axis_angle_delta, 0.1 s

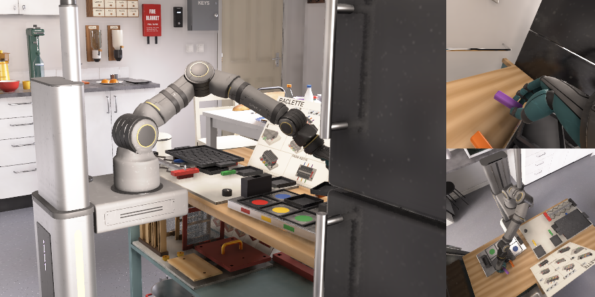R 548 -326 966, 36 4 -93, 29 -95 7, 11, tips 13 28 104, 20 51 105, 6 51 105. Base. Camera -612 -1451 1409, 54 81 -22, 83 -56 0

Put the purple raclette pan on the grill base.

position: -1.1 -2.5 -2.3; rotation: -0.10 0.00 -1.00 9.4; gripper: 0.0; thumb: 0.2 1.7 -0.6; index: -0.2 -0.8 -0.3; middle: -0.1 -0.9 -0.4
base: 0.0 0.0 0.0
